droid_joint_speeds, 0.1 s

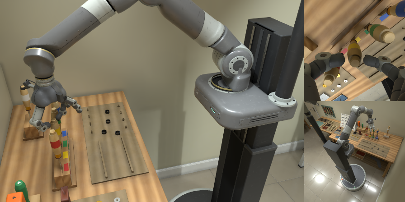R joints 11 45 7 79 -28 64 119, 710 -93 1088, 2 -7 -100, -72 -69 3, 34, tips 0 -30 158, 30 110 168, 0 27 160, -30 107 169. Torso joints 917. Base. Camera 631 819 1721, -26 -80 -54, -95 31 1

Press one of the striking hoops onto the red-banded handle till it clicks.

[0.00, -0.10, -0.01, 0.01, 0.00, 0.10, -0.06, 0.84, 0.000, 0.041, -0.011, 0.000, 0.036, -0.031, 0.000, -0.041, -0.015, 0.000, 0.024, -0.017, 0.001, 0.000, 0.000, 0.00]
